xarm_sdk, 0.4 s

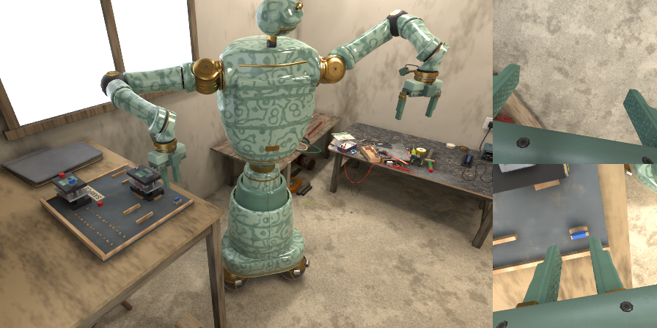R 350 -397 94, 0 0 -100, -64 77 0, 30. L 342 456 252, 0 0 -100, 0 100 0, 110. Base. Camera 1189 -319 629, -85 17 -50, 20 98 0
right.set_servo_cartesian([349.8, -397.3, 93.7, -179.9, 0.2, -140.0])
right.set_gripper_position(230)
left.set_servo_cartesian([341.9, 455.6, 251.9, 180.0, -0.1, 180.0])
left.set_gripper_position(850)
base.move(0.0, 0.0, 0.0)

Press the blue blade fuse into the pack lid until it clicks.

right.set_servo_cartesian([356.2, -388.7, 67.1, -179.8, 0.2, -139.7])
left.set_servo_cartesian([341.5, 455.7, 252.0, 180.0, 0.0, 180.0])
base.move(0.0, 0.1, 0.0)
